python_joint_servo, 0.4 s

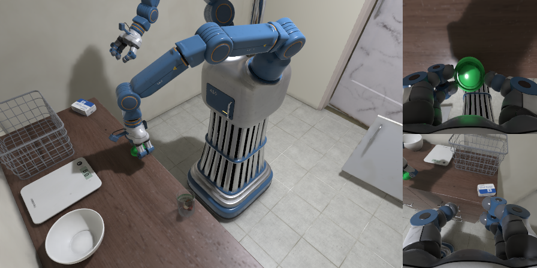R joints 21 13 -11 134 -53 -30 98, 467 -320 224, 80 14 -58, 19 -98 2, 36, tips 0 -30 116, 15 28 117, -16 28 117. L joints -14 77 -6 47 -19 59 113, 638 37 60, 6 5 -100, 2 -100 -4, 41, tips 0 33 107, 15 -31 110, -16 -31 109. Torso joints 261. Camera 873 632 736, -48 -52 -71, -74 67 1
right.servo_j([0.369, 0.235, -0.196, 2.345, -0.929, -0.521, 1.716])
right.gripper.move(0.036)
right.move_thumb(0.000, -0.030, 0.116)
right.move_index(0.015, 0.028, 0.117)
right.move_middle(-0.016, 0.028, 0.117)
left.servo_j([-0.241, 1.351, -0.113, 0.814, -0.337, 1.033, 1.974])
left.gripper.move(0.041)
left.move_thumb(0.000, 0.033, 0.107)
left.move_index(0.015, -0.031, 0.110)
left.move_middle(-0.016, -0.031, 0.109)
torso.move(0.261)

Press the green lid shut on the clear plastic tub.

right.servo_j([0.371, 0.238, -0.197, 2.345, -0.930, -0.524, 1.715])
right.gripper.move(0.035)
right.move_thumb(0.000, -0.031, 0.116)
left.servo_j([-0.100, 1.132, -0.035, 1.028, -0.425, 0.999, 1.675])
left.gripper.move(0.026)
left.move_thumb(0.000, 0.031, 0.107)
left.move_index(0.015, -0.028, 0.109)
left.move_middle(-0.015, -0.028, 0.109)
